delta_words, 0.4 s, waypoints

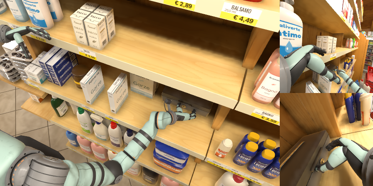R 227 904 621, 33 37 87, 89 18 -42, 64, tips 12 1 105, 15 78 104, 3 77 105. L -367 522 624, 70 45 -55, -71 40 -58, 81, tips 13 10 103, 18 -89 104, 3 -89 105. Camera 948, 0 79 62, 100 0 0

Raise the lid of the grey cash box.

R right 5 away 12 tipaway 5 ccw 2 tipleft 10 close 1t504501500i503498502m500500500 L right 3 down 1 away 4 tipaway 0
